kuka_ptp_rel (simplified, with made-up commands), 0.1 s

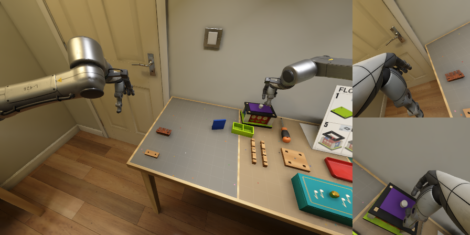R joints 91 66 -106 63 -84 39 -150, 788 -415 139, 1 0 -100, 98 -18 1, 20, tips 16 25 122, 18 76 124, 7 47 80, -11 44 71. L joints 63 70 -47 131 60 -88 72, 604 240 238, 0 0 -100, -100 0 0, 104, tips 9 10 133, 25 -112 135, 7 -113 135, -11 -113 131. Torso joints 658. Camera 141 5 564, 75 5 -66, 7 -100 0

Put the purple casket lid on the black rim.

R: PTP_REL {A1 1.92, A2 1.79, A3 -0.03, A4 2.78, A5 -0.91, A6 1.56, A7 1.30}
R: GRIP(21.0)
